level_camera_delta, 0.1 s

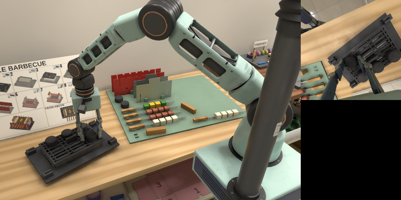R -221 651 803, 0 100 0, -95 0 -33, 51. Base. Camera 1575, 1 53 85, 100 -1 0

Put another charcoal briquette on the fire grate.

R500494500 B500500500
